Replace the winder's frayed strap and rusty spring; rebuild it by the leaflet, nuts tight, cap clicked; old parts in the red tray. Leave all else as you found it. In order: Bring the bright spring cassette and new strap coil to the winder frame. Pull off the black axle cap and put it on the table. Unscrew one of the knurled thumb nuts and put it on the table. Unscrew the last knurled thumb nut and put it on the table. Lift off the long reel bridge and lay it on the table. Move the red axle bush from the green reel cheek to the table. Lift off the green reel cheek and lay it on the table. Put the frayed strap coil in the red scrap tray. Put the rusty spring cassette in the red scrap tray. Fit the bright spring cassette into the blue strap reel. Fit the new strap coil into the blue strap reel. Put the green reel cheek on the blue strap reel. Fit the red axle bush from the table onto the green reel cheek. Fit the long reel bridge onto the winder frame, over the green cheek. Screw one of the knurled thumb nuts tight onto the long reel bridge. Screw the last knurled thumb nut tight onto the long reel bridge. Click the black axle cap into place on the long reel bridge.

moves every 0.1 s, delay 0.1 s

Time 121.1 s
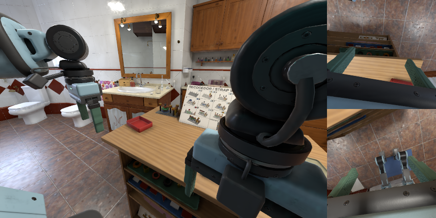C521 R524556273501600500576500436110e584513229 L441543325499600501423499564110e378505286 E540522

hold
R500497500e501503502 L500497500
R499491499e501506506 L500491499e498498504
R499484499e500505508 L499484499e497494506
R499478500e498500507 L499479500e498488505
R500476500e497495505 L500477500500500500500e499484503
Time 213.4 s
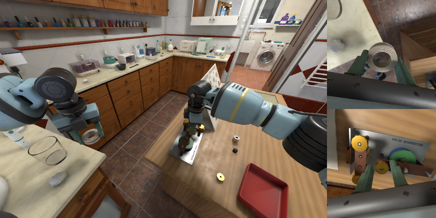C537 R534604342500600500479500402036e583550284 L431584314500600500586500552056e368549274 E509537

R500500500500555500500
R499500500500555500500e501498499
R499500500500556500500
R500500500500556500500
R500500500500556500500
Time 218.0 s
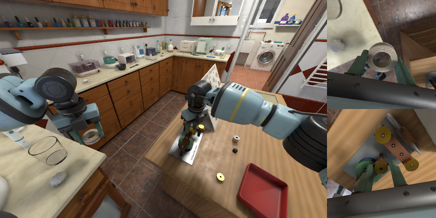C537 R534604342500600500591500541036e583549284 L431584314500600500586500552056e368549274 E509537

R500499500500553500500
R500500500500555500500
R500500500500556500500
R499500500500556500500
R500500500500555500500
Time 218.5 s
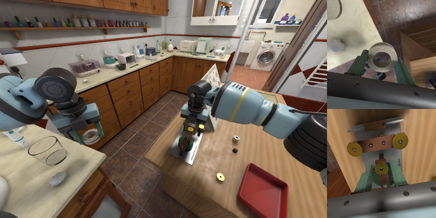C537 R534604342500600500584500446036e583549284 L431584314500600500586500552056e368549274 E509537

R500500499500555500500
R500500499500556500500
R500500500499556500500
R500500500499556500500
R500500500500556500500
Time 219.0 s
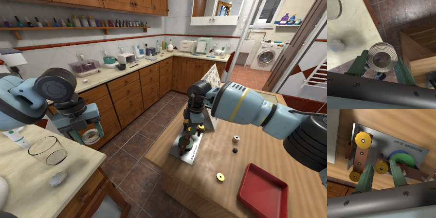C537 R534604342500600500494500400036e583549284 L431584314500600500586500552056e368549274 E509537

R500500500501555500500
R500500500500555500500
R500500500500556500500
R500500500500556500500e501497500
R500500500500556500500
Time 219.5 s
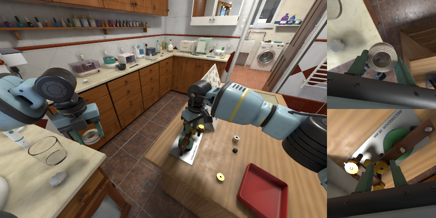C537 R534604342500600500410500457036e583550284 L431584314500600500586500552056e368549274 E509537

R500500500500555500500
R500500500500555500500
R500500500500556500500
R500500500499556500500
R500500500499556500500
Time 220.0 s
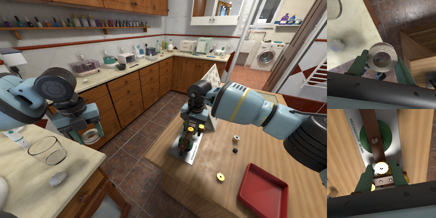C537 R534604342500600501419500558036e584549284 L431584314500600500586500552056e368549274 E509537

R500500500500556500500
R500500500500554500484
R500500500500524500500
R500500500500483500500
R500500500500458500500
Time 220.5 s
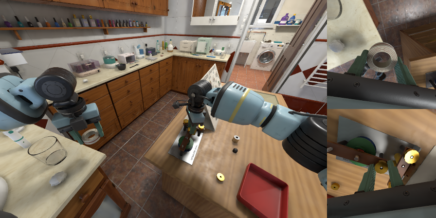C537 R534604342500600500493500600027e584550284 L431584314500600500586500552056e368549274 E509537

R500500500500448500500
R500500500500444500500
R500500500501444500490
R500500500501445500500
R500500500500444500500
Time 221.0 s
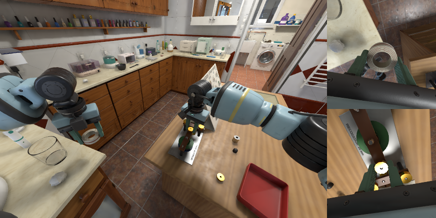C537 R534604342500600500410500543027e583550284 L431584314500600500586500552056e368549274 E509537

R500500500500444500500
R500500500500444500500
R500500500500444500500
R500500500500444500500
R501500500500445500500
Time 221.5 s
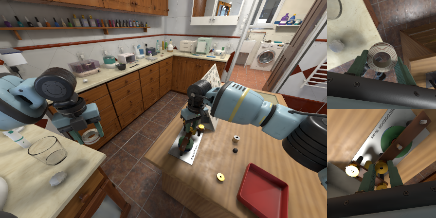C537 R534604342500600500413500450027e583550284 L431584314500600500586500552056e368549274 E509537

R501500500500445500500
R501500500500444500500
R501500500500444500500
R501500500500444500500
R501500500500445500500
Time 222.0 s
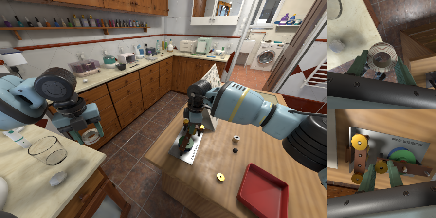C537 R534604342500600500512500401027e583549284 L431584314500600500586500552056e368549274 E509537

R501500501500445500500e501496499
R501500501500444500500
R501500501501444500500
R501500501501444500500
R501500501500444500500
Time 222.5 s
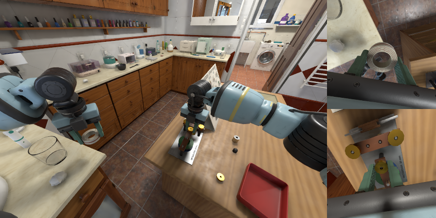C537 R534604342500600500588500453027e583548284 L431584314500600500586500552056e368549274 E509537

R501500501500445500500
R500500501500445500500
R500500501500459500500
R500500501500482501500
hold
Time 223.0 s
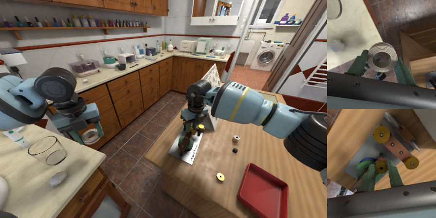C537 R534604342501600500588499547027e583548284 L431584314500600500586500552056e368549274 E509537

hold
R500500501500520500510
R500500501500540500500
R500500500500550500500
R499500500500554500500
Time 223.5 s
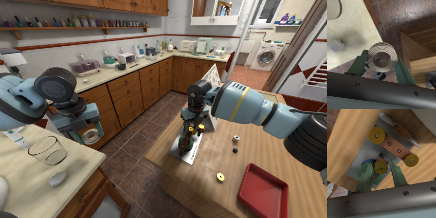C537 R534604342501600500597499523037e583549284 L431584314500600500586500552056e368549274 E509537

R499500500500555501500
R500500500500555501500
R501500500500556500500e501498500
R500500500499556500500
R499500500499555500500
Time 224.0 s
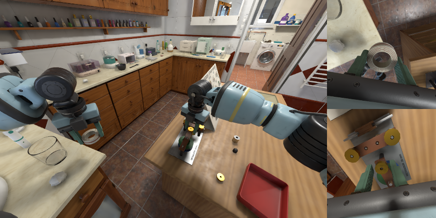C537 R534604342500600500568500427037e584549284 L431584314500600500586500552056e368549274 E509537

R500500500500556500500
R500500500500556500500
R500500500500555500500
R500500500500555500500
R500500500500556500500
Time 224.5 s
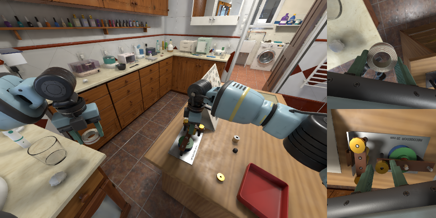C537 R534603342500600500469500405037e583549284 L431584314500600500586500552056e368549274 E509537

R500500500500556500500
R500501500500556500500
R500500500500556500500
R500500500499555500500e499497500
R500500500499555500500
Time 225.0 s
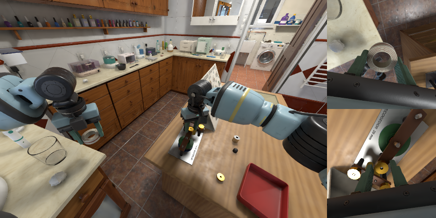C537 R534604342500600500400500492037e583549284 L431584314500600500586500552056e368548274 E509537

R500500500500556500500
R500501499500556500500
R500500500500555500500
R500500500500555500500
R500500500500556500500
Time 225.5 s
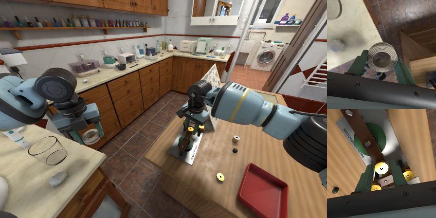C537 R534604342500600500436500577037e584550284 L431584314500600500586500552056e368549274 E509537

R500500500499551500484
R500500500499517500500
R500500500500477500500
R500500500501454500500
R500500500500446500500
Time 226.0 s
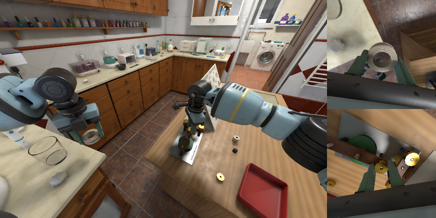C537 R534604342500600500477500597027e583550284 L431584314500600500586500552056e368549274 E509537

R500500500500444500500
R500500500501444500490
R500500500501445500500
R500500500500445500500
R500500500500444500500
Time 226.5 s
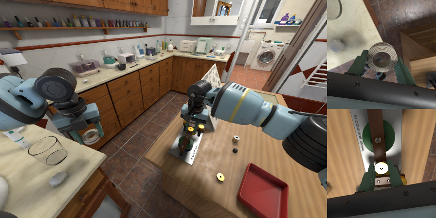C537 R534604342500600500404500529027e583550284 L431584314500600500586500552056e368549274 E509537

R500500500500444500500
R500500500500444500500
R500500500500444501500
R501500500500445500500
R501500500500445500500
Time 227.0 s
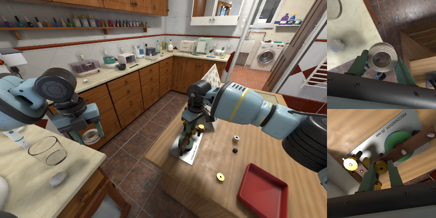C537 R534604342500600500429500430027e583550284 L431584314500600500586500552056e368549274 E509537

R501500500500444500500
R501500500500444500500
R501500500500444500500
R501500500500444500500
R501500501500445500500
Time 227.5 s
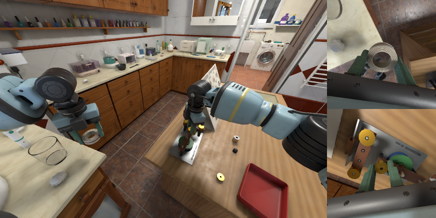C537 R534604342500600500527500404027e583549284 L431584314500600500586500552056e368549274 E509537

R501500501500445500500
R501500501501444500500
R501499501501444501500
R500499501500444500500
R500497501500444500500
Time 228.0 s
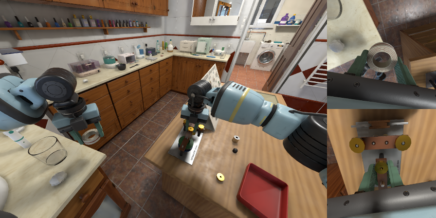C537 R534604342500600500597500477027e584549284 L431584314500600500586500552056e368549274 E509537

R500496501500446500500e500494500
R500497501501464500500
R500499500501486500500
R500499500
hold
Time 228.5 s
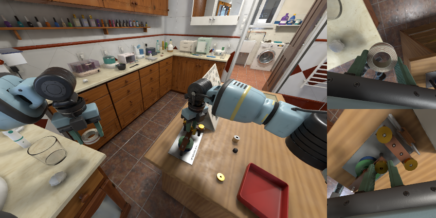C537 R534602342500600501587500550027e584547284 L431584314500600500586500552056e368548274 E509537

R500499500
R501491500
R502482500
R506482498500507500500
R511488497499516500500
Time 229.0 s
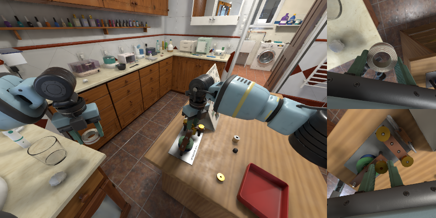C537 R534597342500600501587500549027e584545284 L431584314500600500586500552056e368548274 E509537

R517496496499526500500
R522501496500534500500
R525504495500538500500
R526505494499539500500
R526506494499539500500
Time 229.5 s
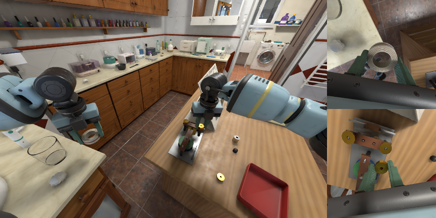C537 R546596339500600500600500492027e593545281 L431584314500600500586500552056e368549274 E509537

R526506494500538500500
R526508494500538500500
R524510495499539500500
R522513495499539500500
R521516495500539500500e514504491
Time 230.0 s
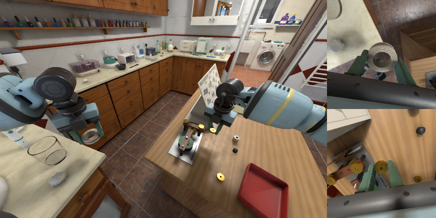C537 R559601336500600500568500426027e603547275 L430584314500600500586500552056e368549274 E509537

R520518496500539500500
R519518496500539500500
R519519496500538500500
R519519496500538500500
R515521497500532500500
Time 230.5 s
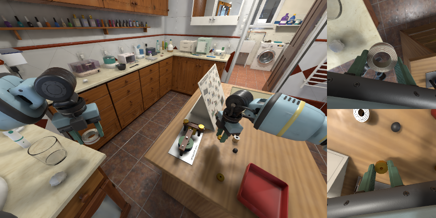C537 R570611334500600500500500400027e610551270 L431584314500600500586500552056e368549274 E509537

R512522497500523499500
R506519498500513499500
R502514499500505500500
R500507500
hold
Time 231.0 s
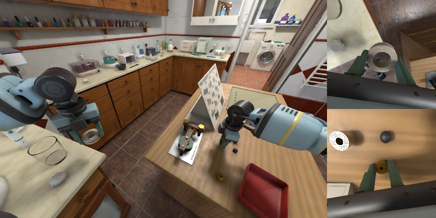C537 R575621333500600500470500405027e613556267 L431584314500600500586500552056e368549274 E509537

R500501500
hold
R500501500500500500512
hold
R500500500
hold
R500498501
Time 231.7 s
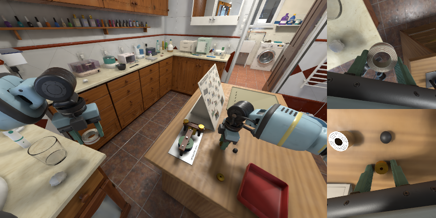C537 R575621333500600500470500405039e613557267 L431584314500600500586500552056e368549274 E509537

R498490500500499500500
R495479500500497500500
R485470499500486500500
R473466499500472500500
R463466498500464500500
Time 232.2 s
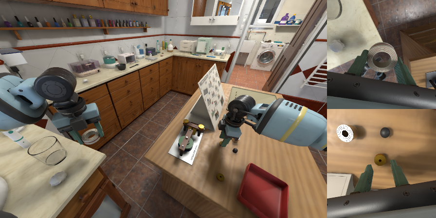C537 R571613333500600500479500402039e612553268 L430584314500600500586500552056e368549274 E509537

R459469498500461500500e481482515
R454478497500460500500
R450487497500460500500
R448493497500461500500
R448495498500462500500
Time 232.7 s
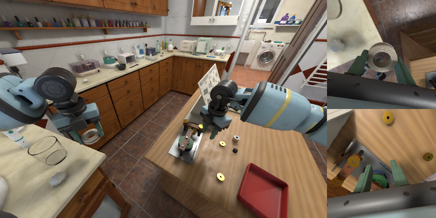C537 R548599331500600500551500414039e601546276 L431584314500600500586500552056e368549274 E509537

R456497498500468500500
R468498498500476500500
R483499498500487500500
R494500499500496500500
hold
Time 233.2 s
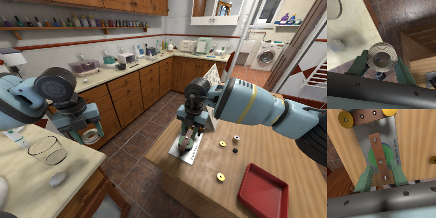C537 R527597330501600500587500451039e587545283 L431584314500600500586500552056e368549274 E509537

hold
R500511501
R500521501
R500522500
R500517500
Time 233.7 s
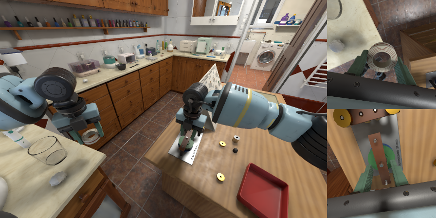C537 R527603330501600500587499451039e586548283 L431584314500600500586500552056e368549274 E509537

R500510500
hold
hold
R500500500500500500479
hold
hold
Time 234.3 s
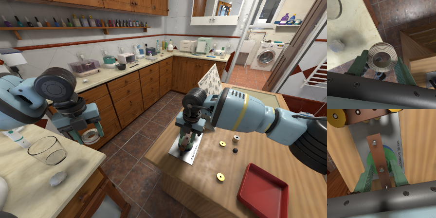C537 R527607331501600500587500451038e586550283 L431584314500600500586500552056e368549274 E509537

hold
hold
hold
R500487500500500500490
R501476500
R506473498
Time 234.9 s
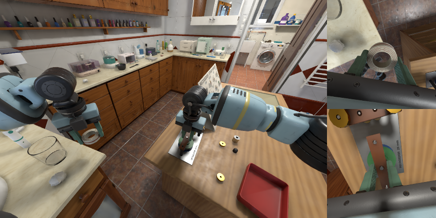C537 R527603331500600500587500451024e586549283 L431584314500600500586500552056e368549274 E509537

R513478494
R526490489
R537502484
R542511482
R540517482e536506478
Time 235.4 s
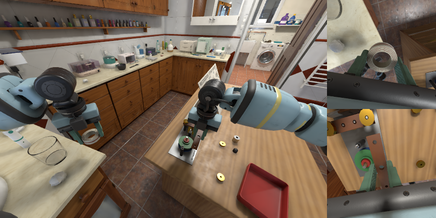C537 R540597325500600501587500451023e597546278 L431584314500600500586500552056e368549274 E509537

R531528486e528510481
R521538491e517517487
R511542495e507521493
R504538499e501518497
R500527500e499513499
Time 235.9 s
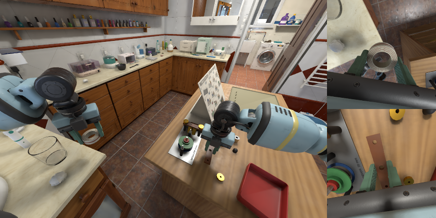C537 R553616319501600500587499451023e610553270 L431584314500600500586500552056e368549274 E509537

R499516500e499507500
R500507500
hold
hold
R500501500500500500513
R500500500
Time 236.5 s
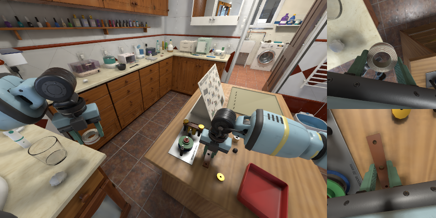C537 R553621319501600500587500451024e610557270 L431584314500600500586500552056e368549274 E509537

hold
R499497500
R498489500
R496479501500500500503
R489468505
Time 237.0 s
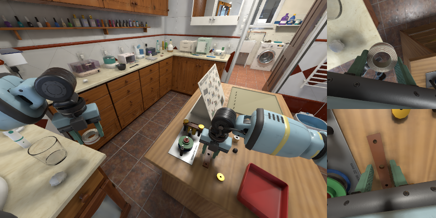C537 R552619319501600500587500451037e610556270 L431584314500600500586500552056e368549274 E509537

R480462509
R475463511
R472469512
R466479515
R463488517
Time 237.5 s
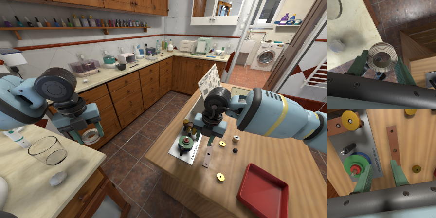C537 R540600325501600500587500451040e597547279 L431584314500600500586500552056e368549274 E509537

R468494514
R477496510
R489498505
hold
R500500500
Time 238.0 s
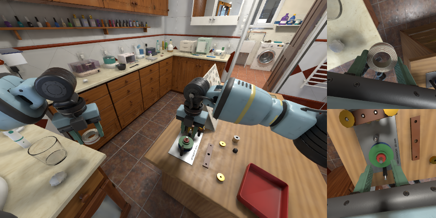C537 R527597331501600500587499451040e587546283 L431584314500600500586500552056e368549274 E509537

hold
R500501500
R500507500
R500514500
R500520500
